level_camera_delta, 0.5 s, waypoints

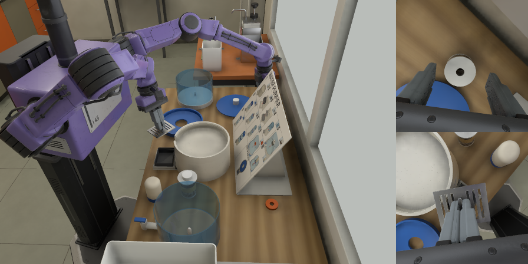R -165 650 838, 18 96 -19, -73 0 -69, 5. L 282 778 1226, 14 99 7, 44 0 -90, 78. Base. Camera 850, -3 63 77, 100 5 0

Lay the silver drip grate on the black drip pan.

R490596522500426500495 L500500500
